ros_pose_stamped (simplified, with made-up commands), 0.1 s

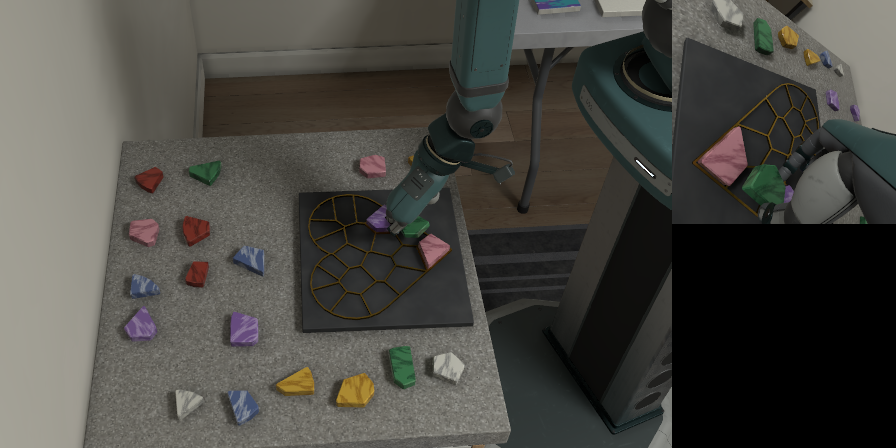R 398 -84 56, -12 -36 -92, 92 31 -24, 17, tips 15 25 124, 15 67 125, 6 45 62. Base. Camera 830 651 1063, -25 -59 -77, -92 39 0
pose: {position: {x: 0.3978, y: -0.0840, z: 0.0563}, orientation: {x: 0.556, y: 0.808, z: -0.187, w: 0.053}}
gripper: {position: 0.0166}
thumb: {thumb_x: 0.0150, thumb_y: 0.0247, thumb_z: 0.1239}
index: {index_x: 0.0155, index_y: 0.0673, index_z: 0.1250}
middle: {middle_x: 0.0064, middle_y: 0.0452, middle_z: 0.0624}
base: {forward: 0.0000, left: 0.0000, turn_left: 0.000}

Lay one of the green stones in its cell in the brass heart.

pose: {position: {x: 0.3976, y: -0.0857, z: 0.0503}, orientation: {x: 0.567, y: 0.802, z: -0.175, w: 0.066}}
gripper: {position: 0.0011}
thumb: {thumb_x: 0.0170, thumb_y: 0.0337, thumb_z: 0.1219}
index: {index_x: 0.0167, index_y: 0.0578, index_z: 0.1228}
middle: {middle_x: 0.0065, middle_y: 0.0452, middle_z: 0.0623}
base: {forward: 0.0002, left: 0.0000, turn_left: 0.000}
